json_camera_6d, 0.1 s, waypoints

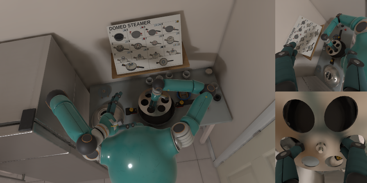R 118 74 1344, -1 50 87, -40 79 -46, 66, tips 0 -44 145, 12 39 146, -12 39 146. L -51 79 837, 53 -44 73, 45 87 21, 126, tips 0 75 145, 12 -74 147, -12 -74 147. Base. Camera 2178, -12 -52 -85
{"right": {"position": [0.118, 0.074, 1.344], "rotation": [0.916, 0.354, -0.188, -0.401, 0.793, -0.460], "gripper": 0.066, "thumb": [0.000, -0.044, 0.145], "index": [0.012, 0.039, 0.146], "middle": [-0.012, 0.039, 0.146]}, "left": {"position": [-0.051, 0.079, 0.837], "rotation": [0.724, -0.215, -0.656, 0.446, 0.871, 0.206], "gripper": 0.126, "thumb": [0.000, 0.075, 0.145], "index": [0.012, -0.074, 0.147], "middle": [-0.012, -0.074, 0.147]}, "base": [0.000, 0.000, 0.000]}

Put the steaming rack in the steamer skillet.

{"right": {"position": [0.130, 0.094, 1.365], "rotation": [0.917, 0.345, -0.200, -0.399, 0.788, -0.469], "gripper": 0.051, "thumb": [0.000, -0.026, 0.143], "index": [0.012, 0.023, 0.144], "middle": [-0.012, 0.028, 0.145]}, "left": {"position": [-0.051, 0.079, 0.837], "rotation": [0.724, -0.215, -0.656, 0.446, 0.871, 0.206], "gripper": 0.126, "thumb": [0.000, 0.075, 0.145], "index": [0.012, -0.074, 0.147], "middle": [-0.012, -0.074, 0.147]}, "base": [0.000, 0.000, 0.000]}
